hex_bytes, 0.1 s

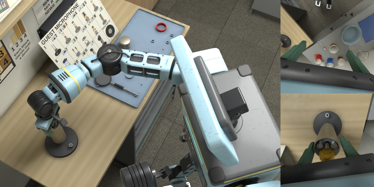R -353 1277 570, 0 100 1, -31 1 -95, 66. L -2 1010 221, 0 100 0, 24 0 -97, 110. Base. Camera 1464, 1 87 49, 100 -1 0

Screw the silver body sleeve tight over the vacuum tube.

80080080080380656B655800800800800800800000800800800
